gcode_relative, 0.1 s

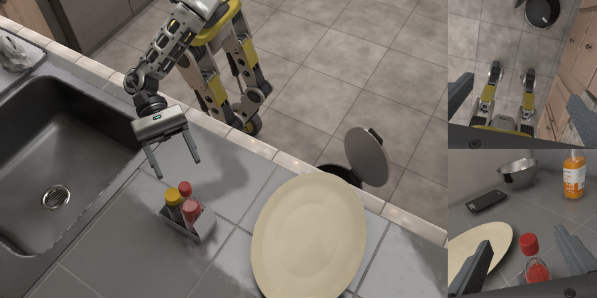R 389 -678 1138, 82 -50 -27, -52 -85 0, 73. L 404 0 1199, 0 0 -100, 0 -100 0, 110. Camera 777 -994 1871, -36 45 -82, 83 55 -7

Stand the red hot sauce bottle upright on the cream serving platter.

T1 G91 G1 X6.3 Y-4.6 Z-10.2
